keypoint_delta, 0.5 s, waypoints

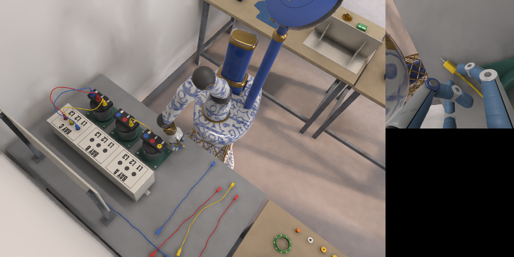R 53 1451 703, 34 94 -1, -94 34 4, 33, tips 0 28 102, 20 11 146, -20 11 147. Base. Camera 1488, 7 87 48, 100 -8 0

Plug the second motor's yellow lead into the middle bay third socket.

R506520500495501500503498499t500500500i501500500m500500500 B500500500
